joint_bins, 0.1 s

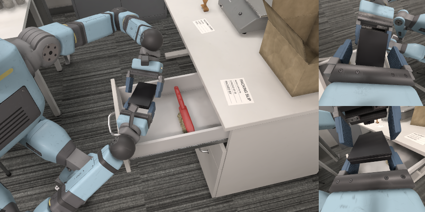R joints 41 -15 -56 83 -88 46 -53, 428 338 305, -28 96 0, 96 28 0, 72. L joints -3 75 15 129 -67 70 -38, 422 366 345, 21 -70 -68, -96 -29 0, 93. Torso joints 99. Camera 841 -119 1001, -39 53 -75, 84 54 -5

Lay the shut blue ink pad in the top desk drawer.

128 128 128 128 128 128 128 168 128 128 129 128 128 128 128 183 128
